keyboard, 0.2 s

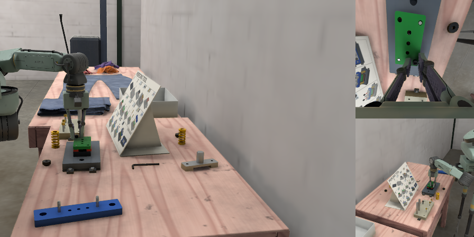R -342 413 1345, 0 100 0, -95 0 -32, 17. Base. Camera 497, 1 25 97, 100 -4 0

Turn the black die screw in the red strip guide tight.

> w1 q19 x9
